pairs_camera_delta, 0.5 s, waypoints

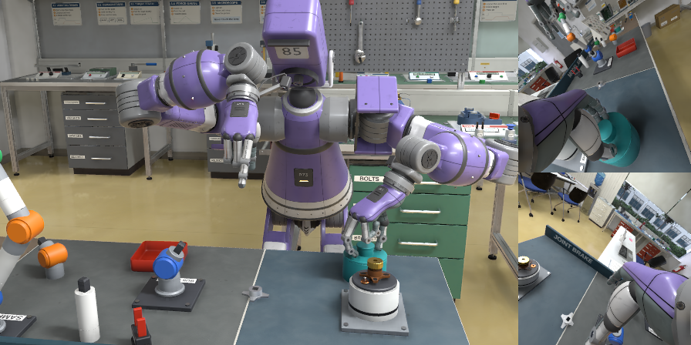R -24 1 1074, 1 96 28, -14 28 -95, 72, tips 15 -12 123, 15 105 124, 6 44 75, -10 40 66. L 224 157 1177, 1 96 28, 93 -12 36, 46, tips 15 -17 124, 24 -78 125, 6 -78 125, -10 -42 59. Base. Camera 558, -1 -96 -29

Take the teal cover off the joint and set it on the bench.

R: position x=+0 y=+0 z=+0 grip=+1 thumb thumb_x=+0 thumb_y=+0 thumb_z=+0 index index_x=+0 index_y=+0 index_z=+0 middle middle_x=+0 middle_y=+0 middle_z=+0 ring ring_x=+0 ring_y=+0 ring_z=+0 | L: position x=+0 y=-34 z=-10 rotation rx=+0.0 ry=+2.6 rz=+0.8 grip=+7 thumb thumb_x=+0 thumb_y=+5 thumb_z=+0 index index_x=+0 index_y=-5 index_z=+0 middle middle_x=+0 middle_y=-2 middle_z=+0 ring ring_x=+0 ring_y=+1 ring_z=+7 | base forward=+0 left=+0 turn_left=+0.0
